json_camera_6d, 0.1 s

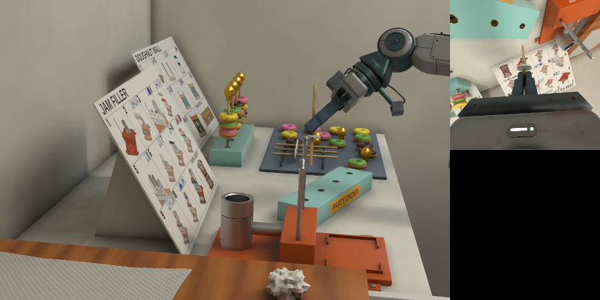R 171 -48 1337, -75 66 2, -10 -8 -99, 5. Base. Camera 485, 2 -96 -27
{"arm": {"position": [0.171, -0.048, 1.337], "rotation": [0.656, 0.744, -0.129, -0.099, -0.084, -0.992], "gripper": 0.005}, "base": [0.000, 0.000, 0.000]}

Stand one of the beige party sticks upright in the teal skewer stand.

{"arm": {"position": [0.169, -0.031, 1.313], "rotation": [0.683, 0.710, 0.170, 0.120, 0.120, -0.985], "gripper": 0.000}, "base": [0.000, 0.000, 0.000]}
